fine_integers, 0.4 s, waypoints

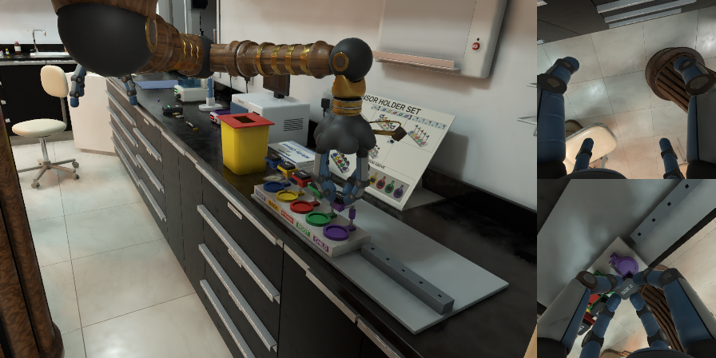R 443 -499 150, 3 -2 -100, -83 56 -4, 24, tips 0 -22 179, 29 -1 178, 0 22 178, -27 0 179. L 507 267 263, 0 0 -100, 0 -100 0, 195, tips 0 110 179, 110 0 179, 0 -110 179, -110 0 179. Base. Camera -336 -696 506, 83 40 -39, 45 -89 4
44274,-49904,14955,-14704,27549,-486,2423,0,-2196,17859,2891,-95,17825,-26,2187,17837,-2683,-45,17881,50749,26696,26343,31415,3,-25,19540,0,10977,17882,10982,1,17879,1,-10984,17878,-10983,-1,17879,0,0,0

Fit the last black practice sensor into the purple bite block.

44297,-49894,14857,-14703,27547,-521,2575,0,-2343,17861,3013,-72,17841,-19,2324,17850,-2787,-30,17874,50757,26694,26336,31420,2,-20,19540,0,10978,17881,10985,1,17878,1,-10986,17877,-10985,-1,17878,2,16,3
